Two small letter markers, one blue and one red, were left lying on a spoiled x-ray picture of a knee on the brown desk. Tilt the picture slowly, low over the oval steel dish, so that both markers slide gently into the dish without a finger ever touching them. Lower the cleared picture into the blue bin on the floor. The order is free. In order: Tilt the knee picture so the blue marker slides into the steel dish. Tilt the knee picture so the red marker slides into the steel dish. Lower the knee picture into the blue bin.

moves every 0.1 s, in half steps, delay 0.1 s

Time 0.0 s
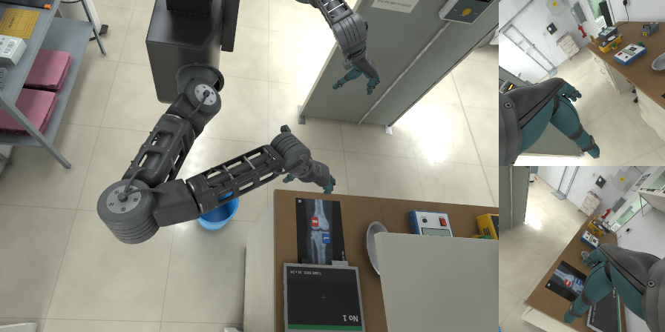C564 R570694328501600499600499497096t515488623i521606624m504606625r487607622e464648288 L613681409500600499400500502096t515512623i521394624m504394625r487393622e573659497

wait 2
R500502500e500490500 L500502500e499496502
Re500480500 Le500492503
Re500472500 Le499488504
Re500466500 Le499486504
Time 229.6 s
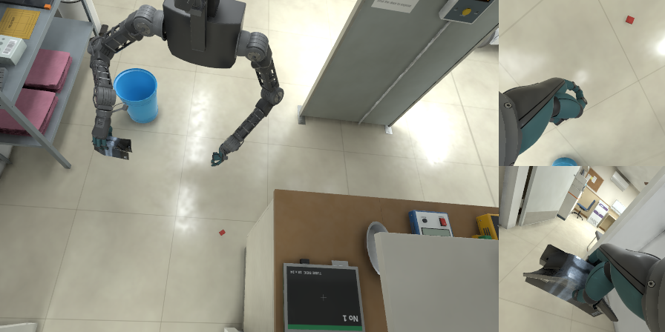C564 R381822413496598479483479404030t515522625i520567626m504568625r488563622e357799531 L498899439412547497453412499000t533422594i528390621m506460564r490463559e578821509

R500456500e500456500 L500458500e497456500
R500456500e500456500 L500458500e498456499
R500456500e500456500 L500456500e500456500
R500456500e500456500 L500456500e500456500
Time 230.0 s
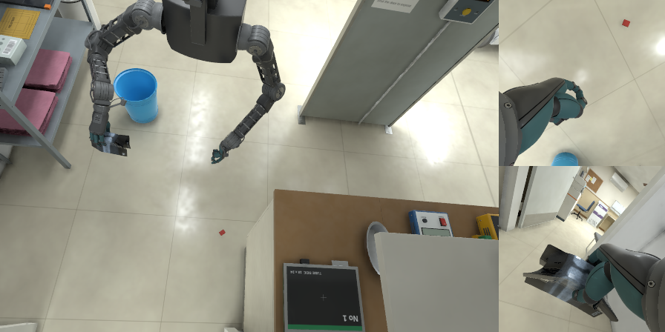C564 R381812413496598479483479404030t515522625i520567626m504568625r488563622e357787532 L498888439412547497453412499000t533422594i528390621m506460564r490463559e578809509

R500454500e500456500 L500454500e500456500
R500454500e500456500 L500456500e500456500
R500460500t501508498i500497499r500499499e502458501 L500460500e498456499
R500468500e503458502 L500468500e497458498
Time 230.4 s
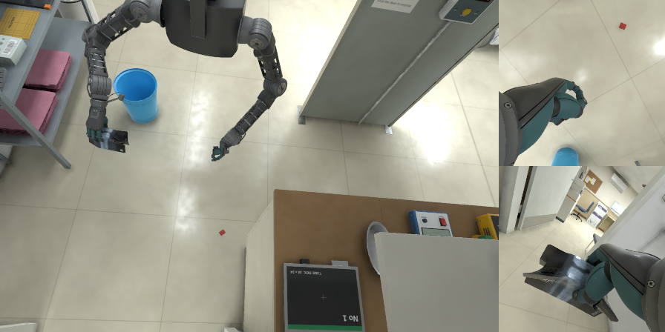C564 R381803413496598479483478404030t515522625i520567626m504568625r488563622e357778532 L498879438412547497453412499000t533422594i528390621m506460564r490463559e577800509

R500476500e503466502 L500474500e497466498
R500484500e502480501 L500484500e498480499
hold
hold
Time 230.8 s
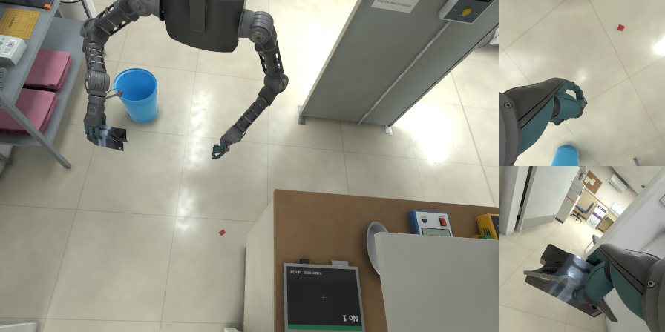C564 R381799413496598479483478404030t515523624i521567626m504568625r487563622e358774532 L498875439412547497453412499000t533422594i528390621m506460564r490463559e577796508

hold
hold
L500498500
R500494500 L500494500
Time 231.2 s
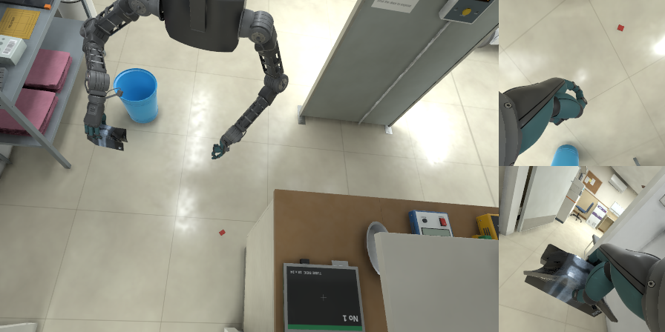C564 R381799413496598479483479404030t515523624i521567626m504568625r487563622e357774532 L498875439412547497453412499000t533422594i528390621m506460564r490463559e577796508

R500486500e500486500 L500486500e500488500
R500478500e500476500 L500478500e498476499
R500470500e500468500 L500470500e498468499
R500464500e500464500 L500464500e500464500
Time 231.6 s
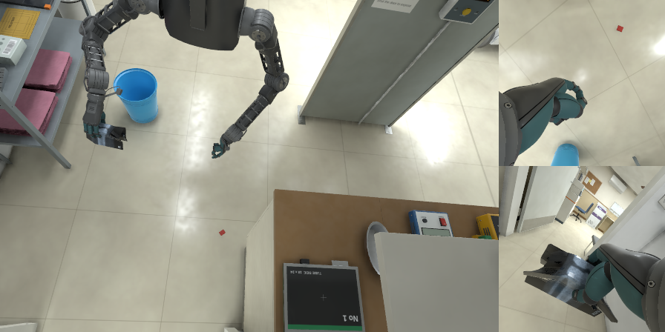C564 R381795413496598479483478404030t515523624i521567626m504568625r487563622e357771532 L498872439412547497453412499000t533422594i528390621m506460564r490463559e577793508

R500454500e498458499 L500454500e502458501
R500446500e498454499 L500448500e502454501
R500446500t499507499e498452499 L500448500e502454501
R500450500e498452499 L500450500e502454501
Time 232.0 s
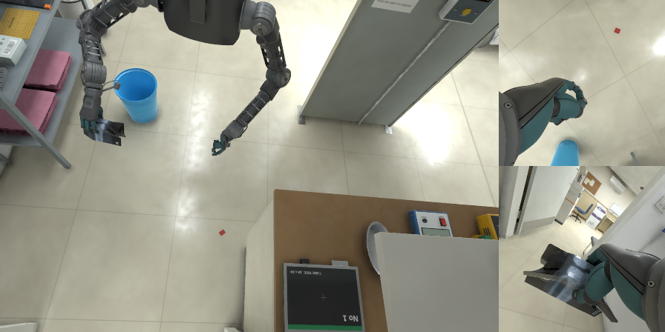C564 R381786413496598479483478404030t515523624i521567626m504568625r487563622e357763532 L498862439412547497453412499000t533422594i528390621m506460564r490463559e577785509

R500456500e500456500 L500454500e500456500
R500456500e500456500 L500456500e500456500
R500456500e500456500 L500456500e500456500
R500454500e500456500 L500456500e501456498
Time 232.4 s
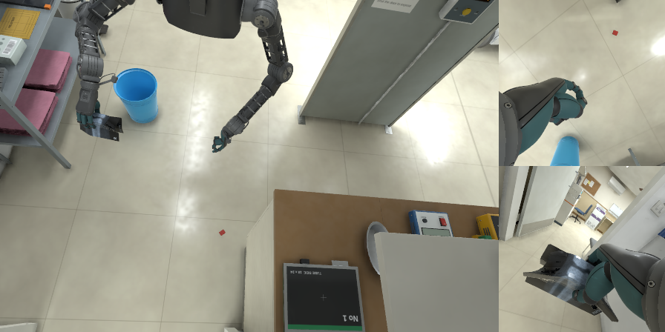C564 R381775413496598479483479404030t515523624i521567625m504568625r487563622e357751532 L498851439412547497453412499000t533422594i528390621m506460564r490463559e578773509

R500456500e500456500 L500458500e500456500
R500456500e500456500 L500456500e500456500
R500458500e500456500 L500456500e500456500
R498458499e500456500 L500458500e500456500
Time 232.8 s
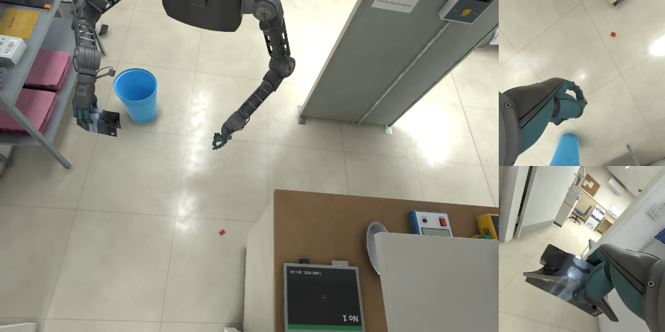C564 R381767413496598479483479404030t515523624i521567625m504568625r487563622e357745532 L498843439412547497453412499000t533422594i528390621m506460564r490463559e578767509

R500456500e500456500 L500456500e500456500
R500456500e500456500 L500456500e500456500
R500454500e500456500 L500454500e500456500
R500456500e500456500 L500456500e500456500
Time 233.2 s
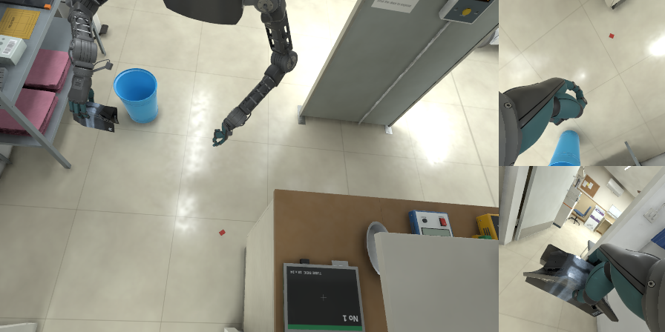C564 R381757413496598479483479404030t515523624i521567625m504568625r487563622e357733532 L498833439412547497453412499000t533422594i528390621m506460564r490463559e578755509

R500454500e500456500 L500456500e500456500
R500458500e500456500 L500458500e498456499
R500456500e500456500 L500456500e500456500
R500456500e500456500 L500456500e500456500
